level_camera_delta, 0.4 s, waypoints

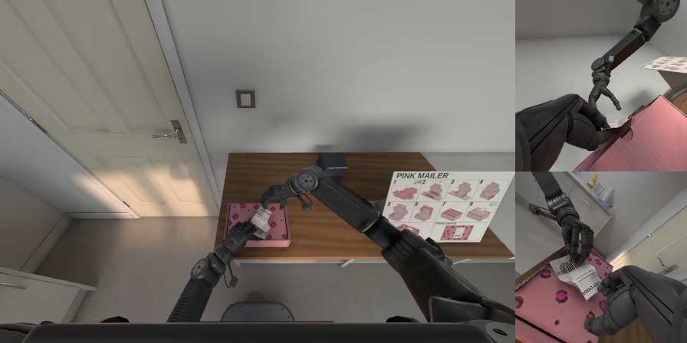R 61 584 329, -2 100 0, -99 -2 10, 45, tips 13 11 104, 18 68 105, 3 68 105, -11 69 102, -23 71 91. L -16 613 250, 56 53 63, -36 85 -39, 0, tips 14 -34 104, 18 -42 104, 3 -44 104, -10 -43 102, -23 -41 92. Base. Head 0 49. Camera 1569, 0 75 66, 100 0 0

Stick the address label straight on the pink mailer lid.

R500500499500500500501t500500500i500500500m500499500r500501500l500500500 L501501501t504491497i499507497m500501500r500500500l500500500 B500500500
